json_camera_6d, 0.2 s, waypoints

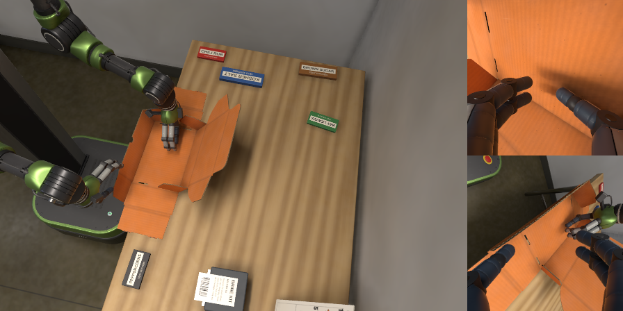R -371 69 1144, 35 -28 90, 35 -85 -40, 78, tips 0 -48 145, 12 47 147, -12 47 147. L -210 -42 1306, 2 88 48, 18 -47 86, 30, tips 0 23 144, 12 -24 147, -12 -24 147. Base. Camera 1200, 2 -42 -91
{"right": {"position": [-0.371, 0.069, 1.144], "rotation": [-0.869, -0.454, 0.195, 0.352, -0.846, -0.401], "gripper": 0.078, "thumb": [0.000, -0.048, 0.145], "index": [0.012, 0.047, 0.147], "middle": [-0.012, 0.047, 0.147]}, "left": {"position": [-0.210, -0.042, 1.306], "rotation": [-0.984, -0.064, 0.165, 0.176, -0.474, 0.863], "gripper": 0.030, "thumb": [0.000, 0.023, 0.144], "index": [0.012, -0.024, 0.147], "middle": [-0.012, -0.024, 0.147]}, "base": [0.000, 0.000, 0.000]}

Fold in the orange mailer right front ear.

{"right": {"position": [-0.380, 0.082, 1.183], "rotation": [-0.847, -0.490, 0.207, 0.373, -0.825, -0.424], "gripper": 0.078, "thumb": [0.000, -0.048, 0.146], "index": [0.012, 0.047, 0.147], "middle": [-0.012, 0.047, 0.147]}, "left": {"position": [-0.211, -0.040, 1.318], "rotation": [-0.985, -0.068, 0.158, 0.171, -0.475, 0.863], "gripper": 0.066, "thumb": [0.000, 0.058, 0.146], "index": [0.012, -0.025, 0.147], "middle": [-0.012, -0.025, 0.147]}, "base": [0.000, 0.000, 0.000]}
